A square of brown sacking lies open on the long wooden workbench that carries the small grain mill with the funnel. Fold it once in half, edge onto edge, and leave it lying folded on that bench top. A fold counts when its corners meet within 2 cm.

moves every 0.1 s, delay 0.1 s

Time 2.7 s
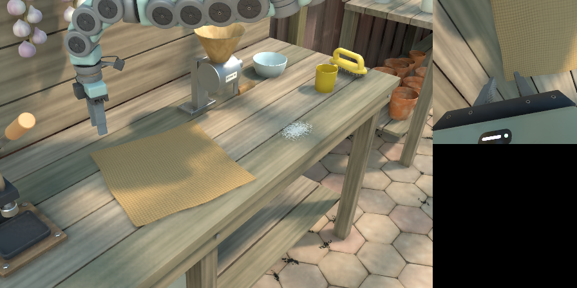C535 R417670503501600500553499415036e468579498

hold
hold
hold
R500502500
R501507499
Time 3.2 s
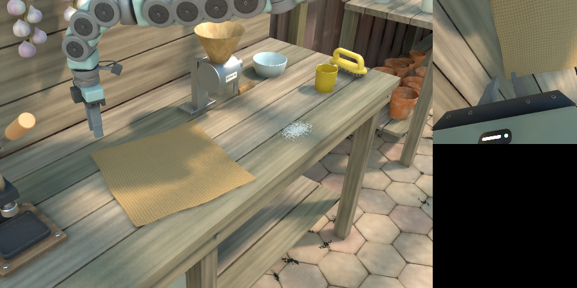C535 R416671503500600500552500414032e468579498

R501513498
R502520497
R500523498
R500525499
R500524500
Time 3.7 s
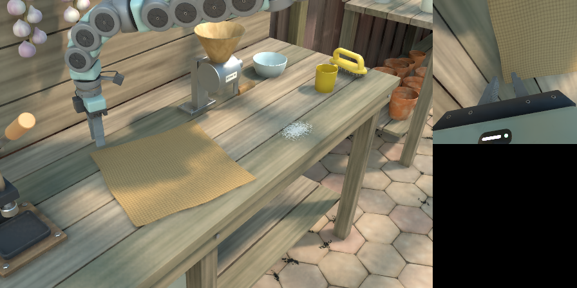C535 R417680502500600500552500415032e466583499

R501521501500500500500e498515513
R500514500e503515515
R500506499e503511510
Re503506504
hold
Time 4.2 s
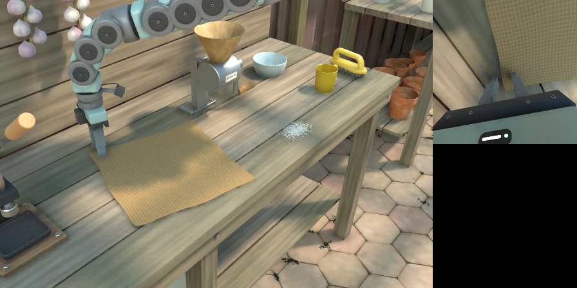C535 R417687502500600500552500415032e466588504

hold
R501503499500500501497e493490498
R501502499e487477497
R502501497e489478496
R504501495e493487495
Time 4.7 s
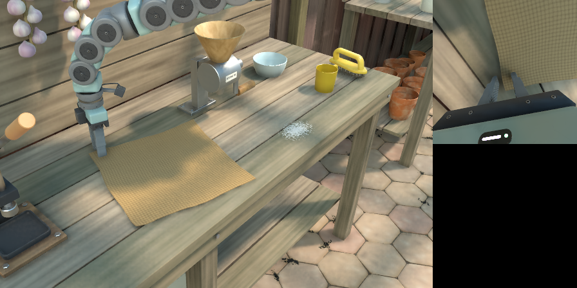C535 R417687501500600499552500415030e463581504

R504502495501500500497e497493495
R504501494e498494495
R504501495500500500497e498495496
R504501495e498496496
R502501497500500500497e499499498
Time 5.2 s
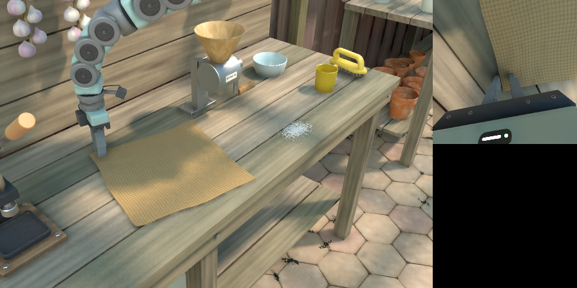C535 R418687499500600500552500415022e462577502

Re500502499
R500501500500500500497
hold
R499501501500500500497
hold
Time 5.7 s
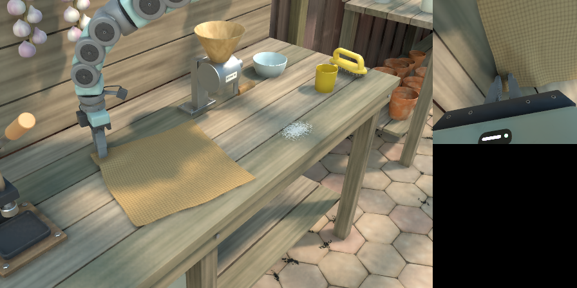C535 R419687498500600500552500415013e462578502

R499501501500500500497
hold
R500501501500500500497
hold
R500501501500501501497
